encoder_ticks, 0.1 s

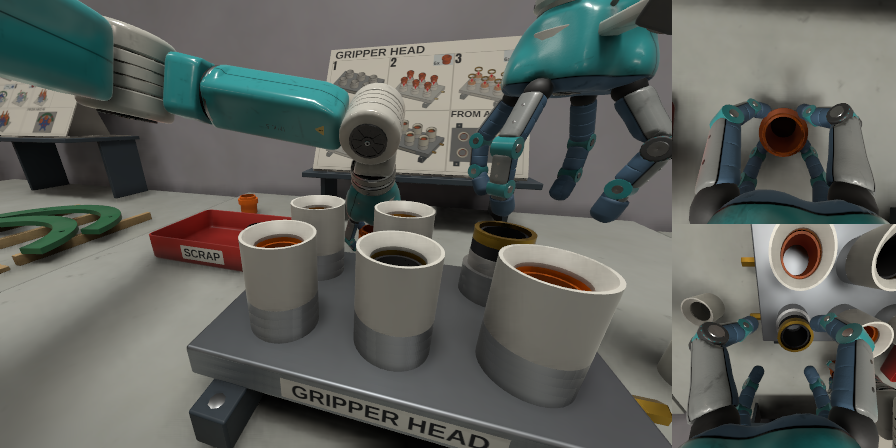R joints 96 19 -68 82 93 -95 19, 428 34 164, 0 0 -100, 45 89 0, 75, tips 0 -44 123, 45 0 123, 0 45 123, -44 0 123. L joints 71 51 -75 104 -130 81 50, 545 237 33, 47 19 -86, 84 -41 36, 41, tips 0 27 122, 28 0 122, 0 -28 122, -27 0 122. Torso joints 405. Base. Head 34 21. Camera 154 52 217, 78 52 -35, 56 -83 0
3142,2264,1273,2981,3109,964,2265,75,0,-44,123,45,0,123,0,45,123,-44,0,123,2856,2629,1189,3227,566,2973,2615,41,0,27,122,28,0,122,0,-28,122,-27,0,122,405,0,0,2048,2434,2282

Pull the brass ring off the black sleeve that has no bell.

3138,2232,1265,2959,3095,978,2272,76,0,-45,123,44,0,123,0,46,123,-45,0,123,2855,2628,1188,3226,564,2972,2615,26,0,12,115,5,0,112,0,-5,112,-5,0,112,405,0,0,2048,2434,2282
